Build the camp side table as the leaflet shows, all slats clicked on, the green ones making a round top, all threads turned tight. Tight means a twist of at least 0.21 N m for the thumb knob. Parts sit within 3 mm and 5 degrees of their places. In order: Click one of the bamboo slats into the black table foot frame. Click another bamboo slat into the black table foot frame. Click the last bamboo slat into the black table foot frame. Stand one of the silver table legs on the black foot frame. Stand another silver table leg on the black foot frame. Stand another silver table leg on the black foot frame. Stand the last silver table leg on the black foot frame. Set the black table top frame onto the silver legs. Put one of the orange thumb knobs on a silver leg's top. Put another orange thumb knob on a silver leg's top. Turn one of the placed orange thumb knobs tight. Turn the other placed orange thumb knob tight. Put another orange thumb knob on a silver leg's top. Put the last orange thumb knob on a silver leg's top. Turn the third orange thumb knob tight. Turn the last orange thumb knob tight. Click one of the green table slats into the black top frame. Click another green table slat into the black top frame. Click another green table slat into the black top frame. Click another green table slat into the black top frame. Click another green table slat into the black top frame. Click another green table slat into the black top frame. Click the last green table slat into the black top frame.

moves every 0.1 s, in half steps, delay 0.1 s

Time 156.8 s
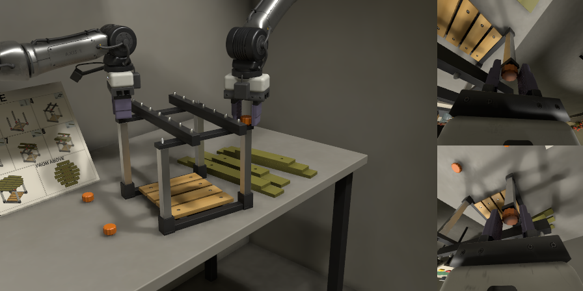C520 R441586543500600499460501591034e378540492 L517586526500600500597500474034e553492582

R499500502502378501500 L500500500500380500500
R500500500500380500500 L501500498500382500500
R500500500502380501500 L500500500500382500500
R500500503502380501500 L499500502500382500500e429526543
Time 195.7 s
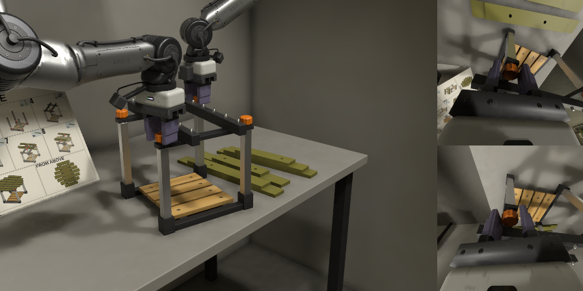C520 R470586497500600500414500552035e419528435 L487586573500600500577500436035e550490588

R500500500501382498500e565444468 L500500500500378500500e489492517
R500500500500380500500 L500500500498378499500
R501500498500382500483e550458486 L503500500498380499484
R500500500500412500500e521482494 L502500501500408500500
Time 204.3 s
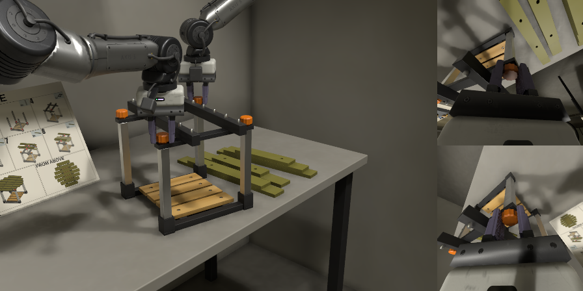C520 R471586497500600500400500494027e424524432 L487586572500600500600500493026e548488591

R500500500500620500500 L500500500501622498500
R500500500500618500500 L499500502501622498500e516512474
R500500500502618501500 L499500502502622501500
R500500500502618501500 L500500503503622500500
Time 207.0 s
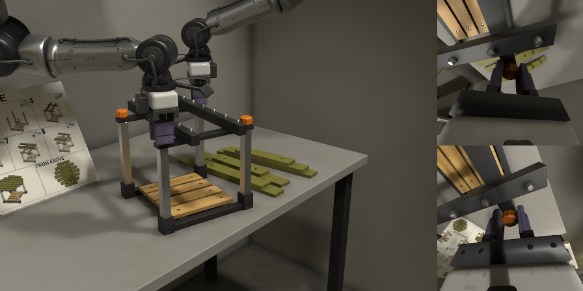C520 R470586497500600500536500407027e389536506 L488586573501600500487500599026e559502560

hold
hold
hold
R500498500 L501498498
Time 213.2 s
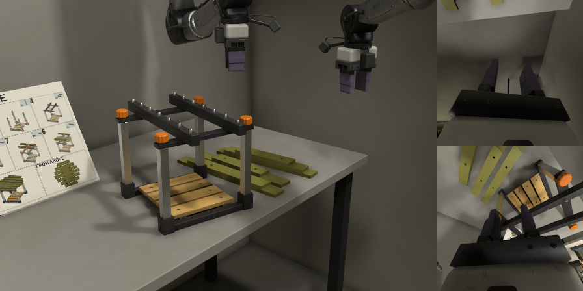C520 R510561560500600500511500401038e478542629 L589578565500600499584500555047e607496493

R392516557500524500500e439500579 L437526498500414500500
R383522554501536502500e442496580 L431530499500412500500
R378526543501544502500e449490576 L425532498500412500500
R376528537501546502500e458488567 L422534500500412500500
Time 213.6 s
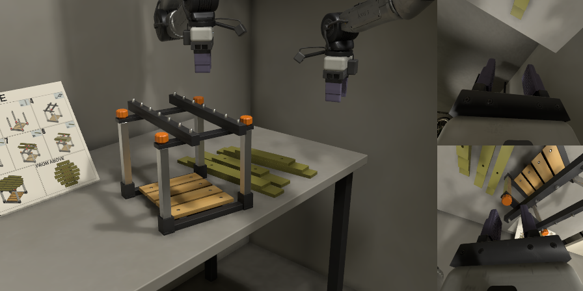C520 R488564571500600500491500400038e467542644 L576583564501600500538500592052e605501496

R372530527500546500500e460486556 L417534501498412501500
R371532521500548500500e464488544 L417532501498412501500
R371534514501548502500e469490529 L418530502499412503500
R372536508499548503500e472494516 L418530502501412502500
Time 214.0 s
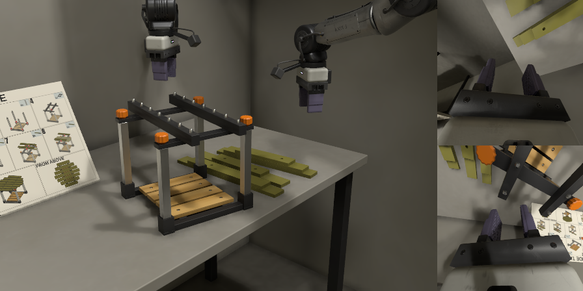C520 R466570575501600500463500407038e458539655 L562589564501600500484500599052e601510501

R371536499499548503500e474498500 L417530504500412500500
R374534493500546500500e474502486 L417528504500412500500
R384532486500542500500e474504474 L418528505498412501500
R399530484498534501500 L421528506498412501500
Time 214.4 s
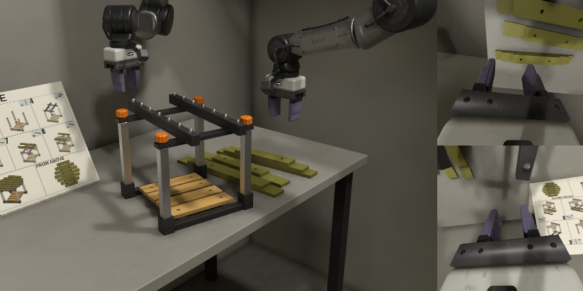C520 R436578575501600500431501427038e453539656 L543596565500600501424500565052e596519509

R430522488501520502500 L422528507500412500500
R461512492501508502500 L424530508500412500500
R485504495 L429536508498412501500
L433540510498412501500
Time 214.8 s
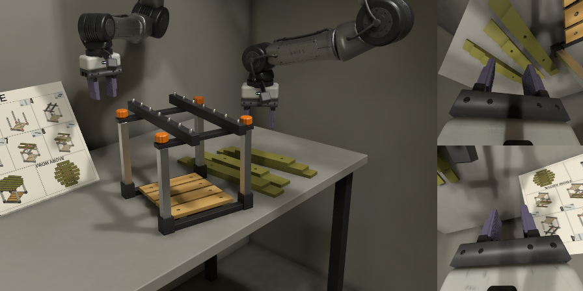C520 R424582573500600500422500437038e449539651 L527602566500600500400500507052e591528520

L439550508498412501500
L445560507500414500500
L461574506500422500500
L474580505498434501500
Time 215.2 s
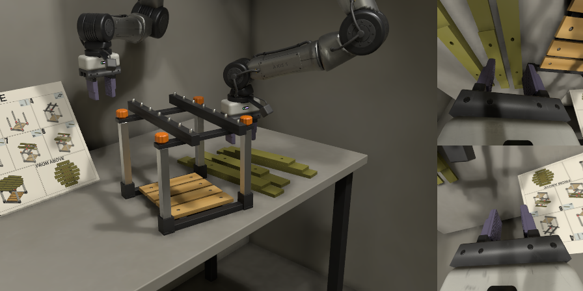C520 R423582573500600500423500437038e448539651 L515613568501600500415501448052e585535536

L488566503498458501500
L496542500501480502500
L499520498501494502500
hold
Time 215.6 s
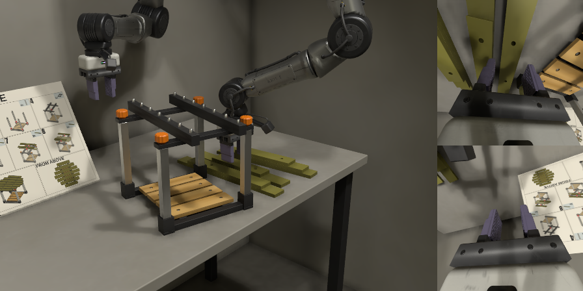C520 R423582573500600500423500437038e448539651 L512625568500600501431500427052e580538546

hold
hold
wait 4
R498500501
hold
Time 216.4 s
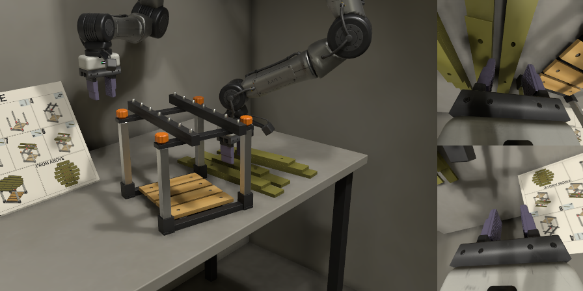C520 R423582573500600500423500437038e448539651 L512626568500600500431500427052e579538546

hold
hold
L498514501
L495530503
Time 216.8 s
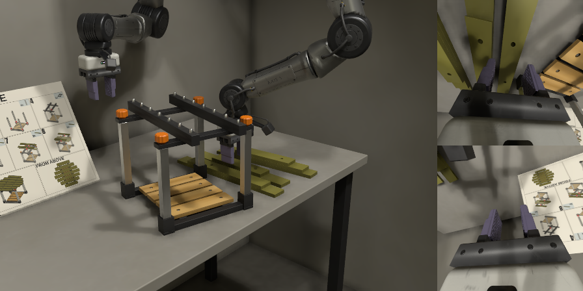C520 R423582573500600500423500437038e448539651 L512626568500600500431500427052e579538546

L493548504499500498500
L493554504
L497544502
L500528500
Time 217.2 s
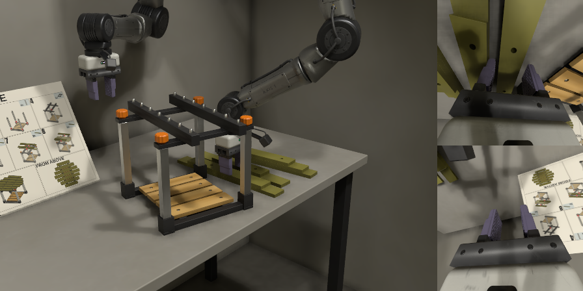C520 R423582573500600500423500437038e448539651 L511636569501600500431500427052e574540548

L502514499
hold
hold
L500498500500500500480
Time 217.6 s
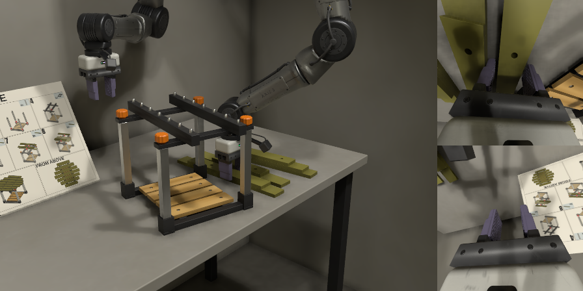C520 R423582573500600500423500437038e448539651 L511638569500600500431500427052e571541549

hold
hold
hold
hold
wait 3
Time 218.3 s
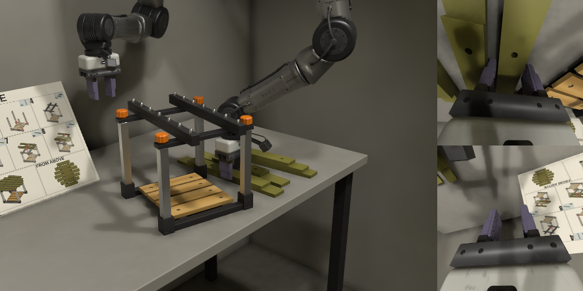C520 R423582573500600500423500437038e448539651 L511638569500600500431500427045e571541549

hold
hold
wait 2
R508494495500500500514 L500484500
R523488488 L505468504
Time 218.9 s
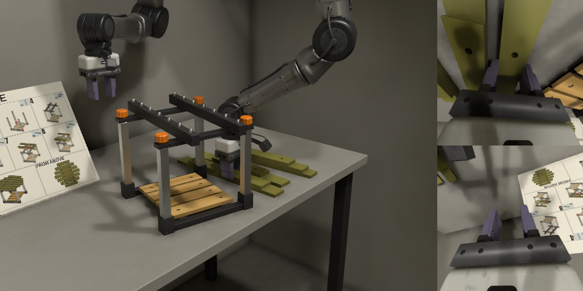C520 R423582573500600500423500437038e448539651 L511638569500600500431500427041e571541549

R554476473 L531460518
R579466461 L560462538
R603462453e546512461 L586470564
R611460450499500498500e551510458 L596480579499500503500
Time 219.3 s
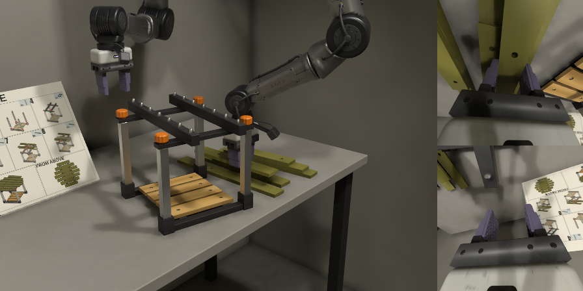C520 R435576567500600500423500437052e453541647 L519630574501600500431500427041e580538549

R613460454e557508456 L599486591
R618462458e565506456 L598490597
R620468466e568502461 L593498600
R621470470e568498466 L585506600
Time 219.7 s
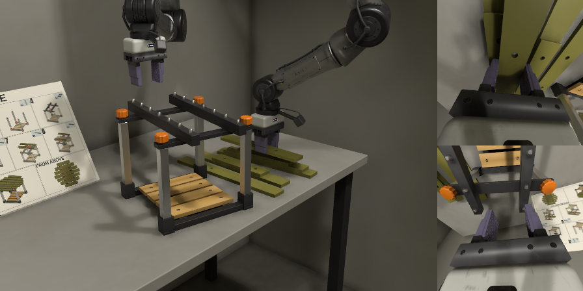C520 R459568558500600500423500437052e465542638 L538627593499600500431499427041e593532558

R622476476e568494473 L574524593
R625484484500496500500e567492483 L559540576
R627500497500490500500e561490499 L533542548
R621520510500488500500e570486517 L514534522
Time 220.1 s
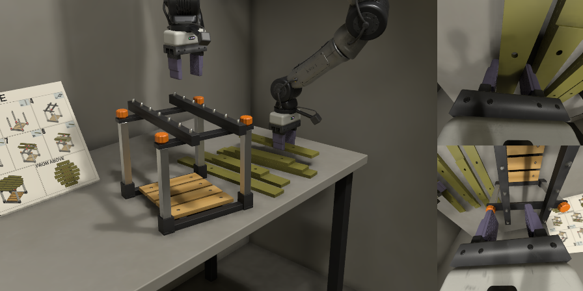C520 R484564554500600500424500435052e479542632 L552633610499600499431499427041e596529570

R608548524499486498500e570482538 L502518503
R593572533499486498500e547484548
R569596541e518490546 L500500500
R545610540500496500500e499496539
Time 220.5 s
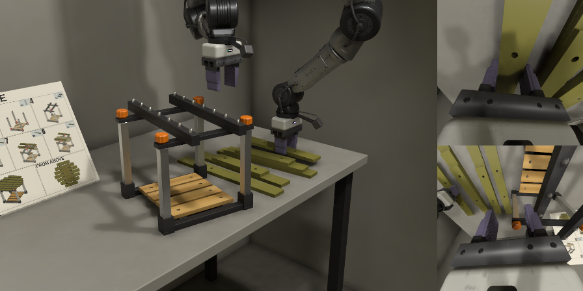C520 R506575559500600500430500428052e491538638 L553637612499600500431499427041e593530572

R527620535e490500525
R518624529e488502510
R511628521e486504497
R505628516e486506483 L500500500
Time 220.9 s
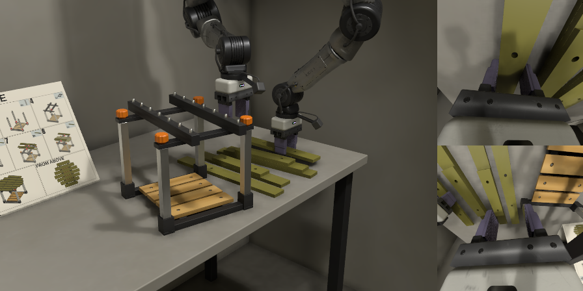C520 R511596565500600500431500428052e490538643 L553637612499600500431499427041e593530572

R499624510e487508468
R497612507e489506460
R497582502
R497550499
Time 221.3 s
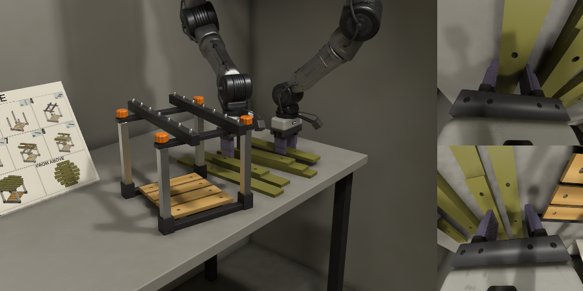C520 R512621568500600500431500428052e488539637 L553637612499600500431499427041e593531572

R497524499
hold
hold
hold
R501514502500498500500 L500502500
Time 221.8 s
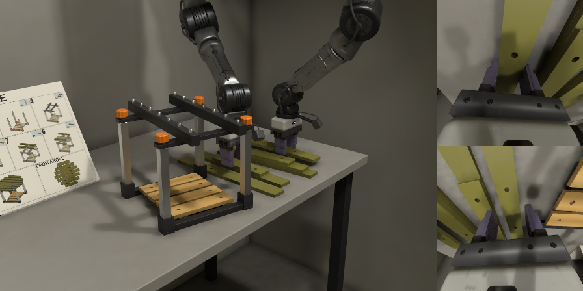C520 R512628568500600500431500428052e488539634 L553637612499600500431499427041e593530572

R499532503 L500506500
R498548501 L500512500503500501500
R496554500 L500516500
R497546499e490502459 L500514500
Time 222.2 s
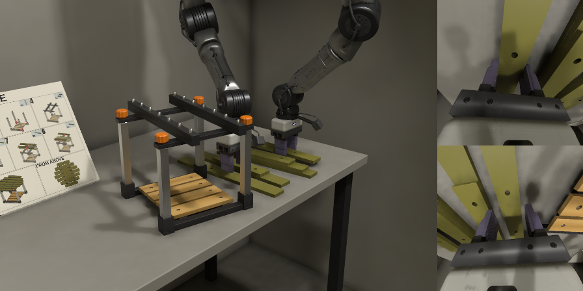C520 R512634568500600500431500427052e488539630 L553638612499600500431500427041e592531572

R498530501500498500500e488502470 L500510500
Re490502485
hold
hold
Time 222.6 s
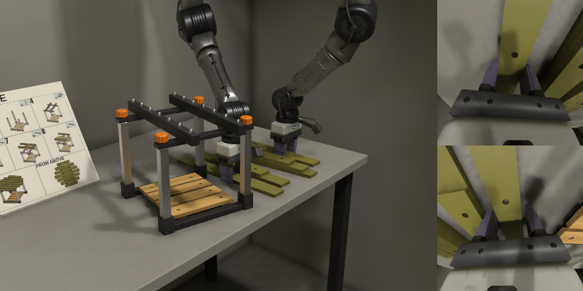C520 R511641568500600500432500427052e486540624 L553640612500600500431500427041e590532573

R500500500500500500480 L500502500501500502510
hold
hold
L500500500
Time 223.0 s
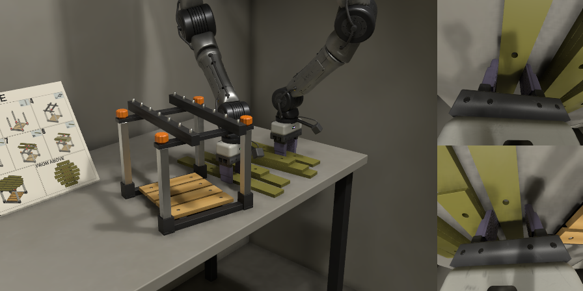C520 R512641568500600500432500427052e486540624 L553640612500600500431500427042e590532573

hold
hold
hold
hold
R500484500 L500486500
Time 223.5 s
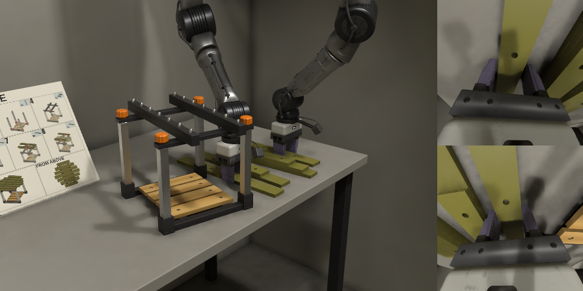C520 R512641568500600500432500427041e486540624 L553640612499600501431500427051e590532573

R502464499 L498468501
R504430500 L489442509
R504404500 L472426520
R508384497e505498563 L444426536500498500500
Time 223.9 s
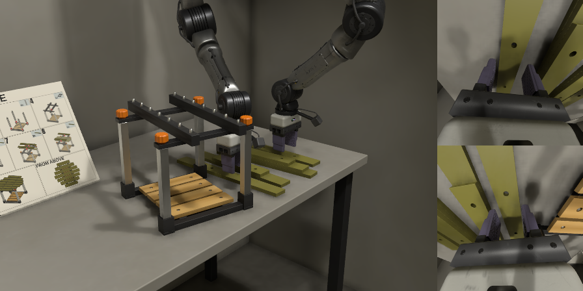C520 R512631568500600499432500427042e486540630 L552632613499600501431500427051e594530572

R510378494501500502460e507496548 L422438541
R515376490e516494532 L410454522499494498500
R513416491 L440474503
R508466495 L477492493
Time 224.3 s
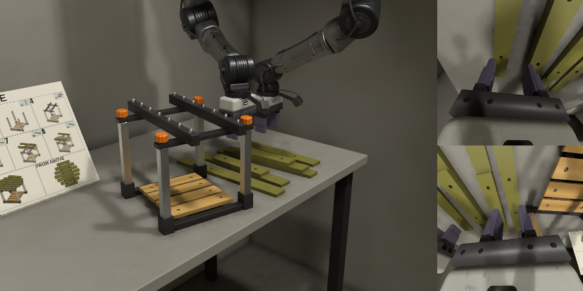C520 R515606567500600500432500427027e488539641 L537620618500600501434500425051e593529577

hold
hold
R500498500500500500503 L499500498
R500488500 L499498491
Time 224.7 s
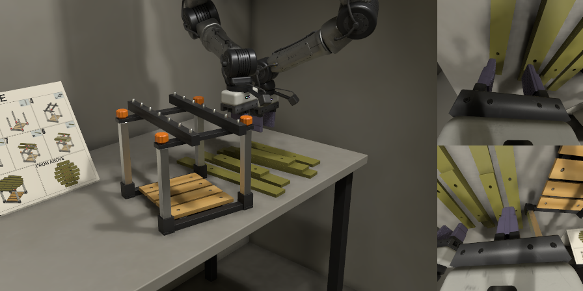C520 R515604567500600500432500427000e489539642 L536620618500600501434501425051e592530577

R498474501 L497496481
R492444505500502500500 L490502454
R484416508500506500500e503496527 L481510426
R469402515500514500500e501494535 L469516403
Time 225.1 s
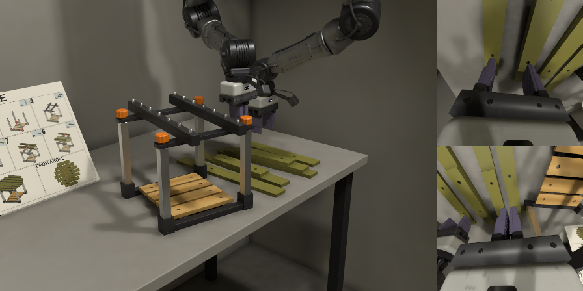C520 R514596567500600500431500427005e490538644 L535620611500600501433500425051e593530574

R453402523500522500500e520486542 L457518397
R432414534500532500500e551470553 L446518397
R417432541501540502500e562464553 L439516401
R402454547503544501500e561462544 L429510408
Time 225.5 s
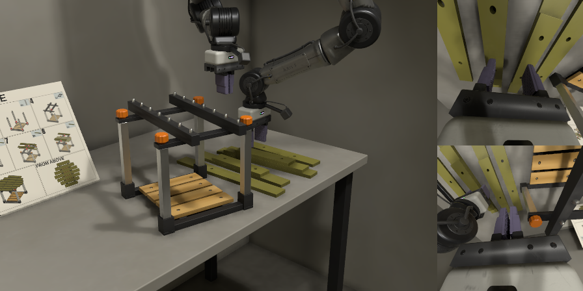C520 R503577572501600499420500440005e494535653 L526624591500600501433500425051e590534563

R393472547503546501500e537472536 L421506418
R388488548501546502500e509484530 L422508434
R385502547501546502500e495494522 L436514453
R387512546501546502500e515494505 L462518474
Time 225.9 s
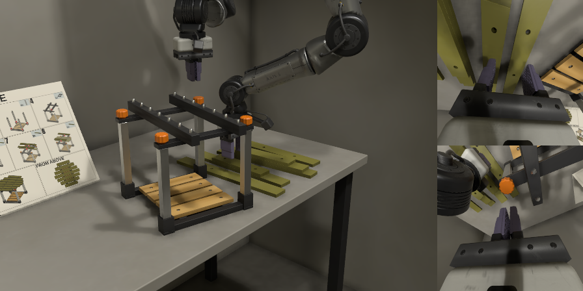C520 R482572582500600500405500468005e502529661 L511626575500600501434500425051e580538554

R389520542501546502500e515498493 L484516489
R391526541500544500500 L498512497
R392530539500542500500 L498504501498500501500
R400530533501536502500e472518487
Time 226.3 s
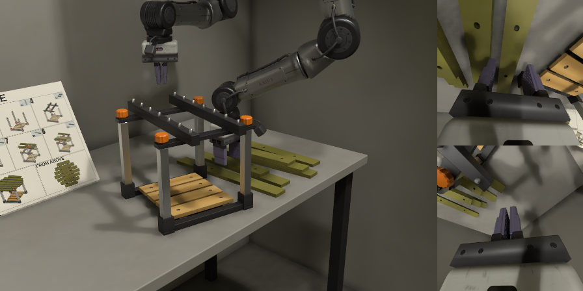C520 R462576589501600500400501496005e502529660 L507628572500600501433501425051e574540553

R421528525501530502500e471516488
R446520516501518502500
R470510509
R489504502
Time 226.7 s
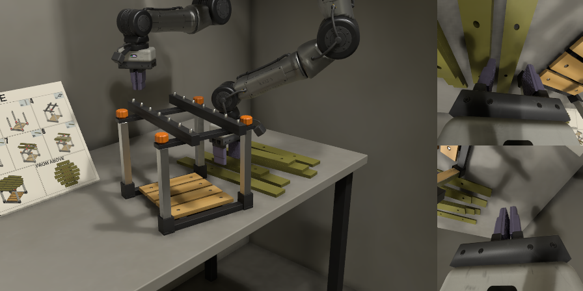C520 R444582595500600500402500518005e497532658 L507628573500600500433500425051e574540553

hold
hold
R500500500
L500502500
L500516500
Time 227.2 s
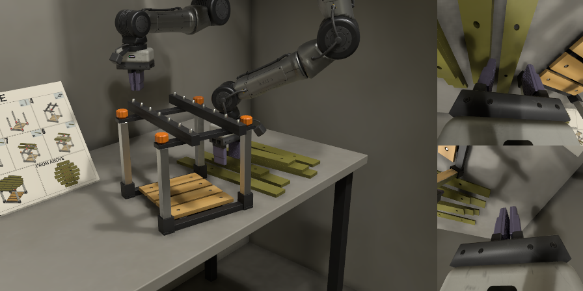C520 R444582595500600500402500517005e496533657 L507628573500600500433500425051e574540553

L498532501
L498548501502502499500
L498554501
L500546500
